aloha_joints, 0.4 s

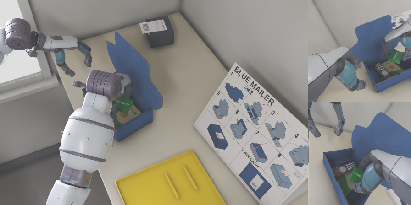R joints 39 13 -29 101 25 -81 4, 695 -1 113, 1 1 -100, 85 52 1, 48, tips 21 22 153, 30 90 154, 6 90 154. L joints 24 37 -17 119 30 -66 35, 650 201 156, 19 -26 -95, -98 3 -20, 51, tips 22 -22 154, 30 -93 155, 6 -93 155. Torso joints 554. Base. Camera 290 -752 1141, 38 51 -77, 80 -60 0
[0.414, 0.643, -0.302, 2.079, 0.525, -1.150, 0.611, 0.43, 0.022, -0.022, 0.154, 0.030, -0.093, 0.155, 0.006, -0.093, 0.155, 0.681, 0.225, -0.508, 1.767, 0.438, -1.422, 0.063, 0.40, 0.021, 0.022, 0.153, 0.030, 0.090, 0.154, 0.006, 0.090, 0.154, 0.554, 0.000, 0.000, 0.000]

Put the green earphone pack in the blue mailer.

[0.414, 0.643, -0.303, 2.079, 0.525, -1.150, 0.611, 0.43, 0.022, -0.022, 0.154, 0.030, -0.094, 0.154, 0.006, -0.094, 0.155, 0.674, 0.223, -0.510, 1.755, 0.435, -1.404, 0.061, 0.28, 0.021, 0.029, 0.152, 0.030, 0.087, 0.154, 0.006, 0.087, 0.153, 0.553, 0.000, 0.000, 0.000]
